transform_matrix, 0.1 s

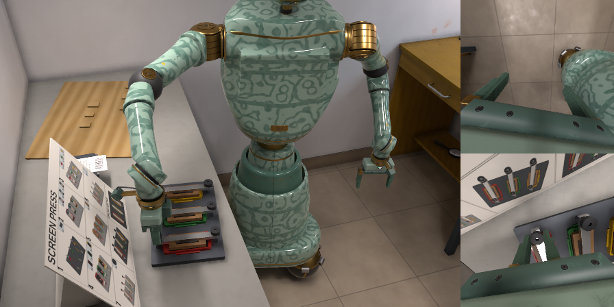R 635 -367 861, -1 1 -100, -100 -4 1, 25. L 83 407 527, 1 0 -100, 0 -100 0, 110. Base. Camera 1432 -195 1744, -79 2 -61, 2 100 0
right matrix: 0.041 -0.999 -0.006 0.635 -0.999 -0.041 0.007 -0.367 -0.007 0.006 -1.000 0.861; gripper: 0.025
left matrix: 1.000 -0.002 0.008 0.083 -0.002 -1.000 0.002 0.407 0.008 -0.002 -1.000 0.527; gripper: 0.110
base: 0.000 0.000 0.000

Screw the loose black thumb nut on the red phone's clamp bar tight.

right matrix: -0.377 -0.926 -0.011 0.635 -0.926 0.377 0.006 -0.368 -0.002 0.013 -1.000 0.861; gripper: 0.040
left matrix: 1.000 -0.002 0.008 0.083 -0.002 -1.000 0.002 0.406 0.008 -0.002 -1.000 0.527
